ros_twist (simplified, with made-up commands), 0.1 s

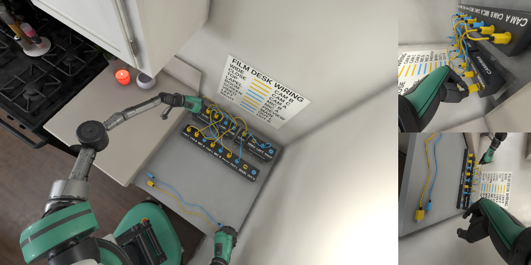R 475 -116 140, 71 -21 -67, 30 96 1, 16, tips 15 25 124, 15 69 125, 7 43 74, -10 40 67, -21 39 60. L 680 478 105, 69 32 -65, -43 90 -1, 0, tips 11 -42 125, 16 -57 127, 7 -44 63, -9 -40 57, -21 -40 52. Base. Camera 346 78 1028, 25 27 -93, 86 -51 8

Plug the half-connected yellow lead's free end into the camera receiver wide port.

right_twist: {linear: {x: 0.000, y: 0.000, z: 0.000}, angular: {x: 0.00, y: 0.00, z: 0.00}}
right_gripper: {position: 0.016}
right_thumb: {thumb_x: 0.000, thumb_y: 0.000, thumb_z: 0.000}
right_index: {index_x: 0.000, index_y: 0.000, index_z: 0.000}
right_middle: {middle_x: 0.000, middle_y: 0.000, middle_z: 0.000}
right_ring: {ring_x: 0.000, ring_y: 0.000, ring_z: 0.000}
right_little: {little_x: 0.000, little_y: 0.000, little_z: 0.000}
left_twist: {linear: {x: 0.000, y: 0.008, z: -0.004}, angular: {x: 0.00, y: 0.00, z: 0.00}}
left_gripper: {position: 0.000}
left_thumb: {thumb_x: 0.000, thumb_y: 0.000, thumb_z: 0.000}
left_index: {index_x: 0.000, index_y: 0.000, index_z: 0.000}
left_middle: {middle_x: 0.000, middle_y: 0.000, middle_z: 0.000}
left_ring: {ring_x: 0.000, ring_y: 0.000, ring_z: 0.000}
left_little: {little_x: 0.000, little_y: 0.000, little_z: 0.000}
cmd_vel: {linear: {x: 0.000, y: 0.000}, angular: {z: 0.00}}
